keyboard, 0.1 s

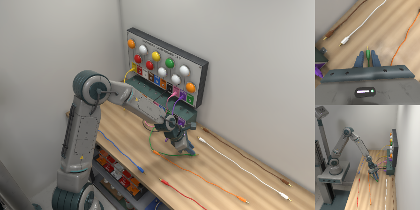R 164 918 698, 57 82 2, 5 0 -100, 22. Base. Camera 960, 1 68 74, 100 -1 0

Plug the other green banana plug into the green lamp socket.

> f5 x1
